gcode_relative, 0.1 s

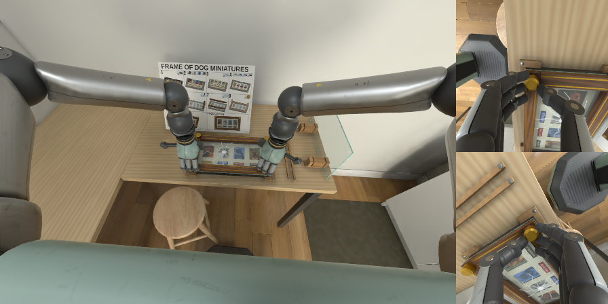R 484 -126 56, -4 3 -100, -88 47 4, 12, tips 0 -16 144, 23 15 146, 0 14 146, -23 11 145. L 478 168 57, -3 -1 -100, 100 -2 -3, 15, tips 0 16 144, 23 -13 146, 0 -17 146, -23 -12 145. Base. Head 4 54. Camera 129 5 646, 58 4 -82, 7 -100 0

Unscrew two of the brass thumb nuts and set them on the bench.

T1 G91 G1 X-2.0 Y0.7 Z-0.2 A0.5 B-0.4 C12.1 S0.0
T1 M100 (middle) 0.0 1.0 1.0
T2 G91 G1 X1.6 Y1.1 Z0.1 A0.0 B0.0 C11.7 S0.5
T2 M100 (thumb) 0.0 -1.0 -1.0
